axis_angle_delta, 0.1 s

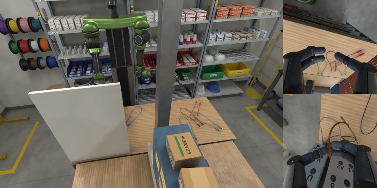R 631 -314 265, 9 -21 -97, -26 94 -23, 5, tips 0 -12 127, 12 11 130, -12 11 130. L 303 518 152, 22 4 -97, -17 99 0, 21, tips 0 20 130, 12 -18 130, -12 -19 130. Base. Camera 1506 30 1113, -78 9 -63, 14 99 -3

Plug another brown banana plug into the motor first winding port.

right position: 2.6 -4.2 0.5; rotation: -0.19 -0.22 -0.96 8.8; gripper: 0.0; thumb: 0.0 0.8 -0.4; index: 0.0 -0.7 -0.3; middle: 0.0 -0.8 -0.4
left position: 0.0 0.0 0.0; thumb: 0.0 0.0 0.0; index: 0.0 0.0 0.0; middle: 0.0 0.0 0.0
base: 0.0 0.0 0.0
